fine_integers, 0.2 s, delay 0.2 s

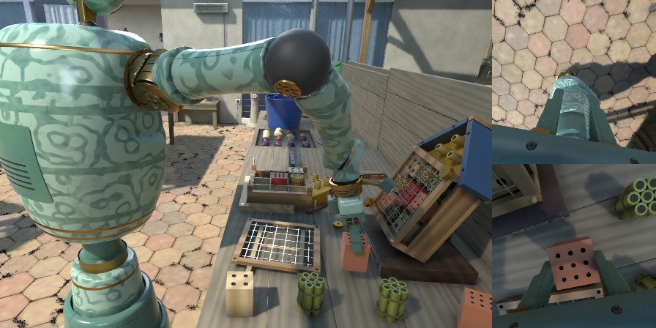R 241 -612 97, 9 -22 -97, -92 -39 1, 53. L 343 329 162, 0 -1 -100, 54 -84 0, 29. Base. Camera -442 -749 514, 79 50 -34, 54 -84 1
24073,-61167,9736,24915,-16475,2957,5252,34350,32942,16160,30112,8749,-67,2920,0,0,0

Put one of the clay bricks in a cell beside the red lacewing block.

25082,-59827,18049,25472,-15643,3091,4243,34335,32996,16148,30110,8749,-68,2920,1,4,1
